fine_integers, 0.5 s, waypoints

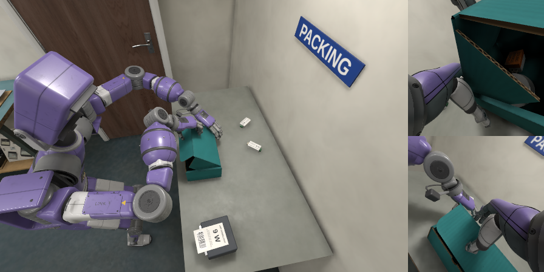R 516 101 189, 10 4 -99, 92 38 11, 62, tips 15 8 125, 21 84 125, 4 85 125, -13 81 122. L 616 179 67, 15 -14 -98, -71 68 -21, 96, tips 15 11 123, 21 -105 124, 4 -105 125, -13 -105 122. Base. Camera 521 -446 848, 7 62 -78, 99 -15 -4
51553,10063,18853,17162,25543,1455,6159,1521,814,12488,2115,8448,12517,398,8498,12516,-1254,8071,12162,61640,17886,6661,-11971,27965,-2954,9600,1534,1146,12327,2069,-10509,12413,428,-10547,12485,-1280,-10526,12186,0,0,0

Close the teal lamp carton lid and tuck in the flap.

52773,9969,15360,16553,24668,3474,6963,1537,270,12388,2113,9005,12519,398,9062,12517,-1251,9078,12163,61624,17873,6595,-12127,27874,-3023,9600,1532,1157,12350,2064,-10527,12407,432,-10470,12525,-1260,-10488,12165,5,12,0
